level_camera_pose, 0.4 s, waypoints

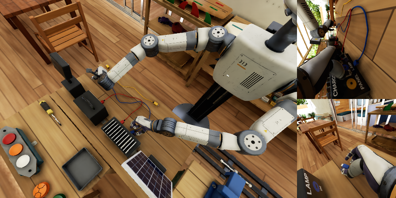R -300 742 574, -68 71 18, 20 -6 98, 18, tips 15 24 124, 15 70 125, 7 43 74, -10 40 66, -21 39 60. L -12 742 206, -61 70 -37, 51 0 -86, 19, tips 15 -23 124, 15 -70 126, 7 -44 74, -10 -40 66, -21 -39 59. Base. Camera 791, 8 87 48, 100 -9 0
R425686394432571518520494598018t500500500i500500500m500500500r500500500l500500500 L497686301439570463551500414019t500500500i500500500m500500500r500500500l500500500 B500500500

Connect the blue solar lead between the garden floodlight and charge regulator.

R426694395435571528534493594011t500504500i500495500m500500499l500500499 L497693302435570470542500409011t500496501i500507500l500500499
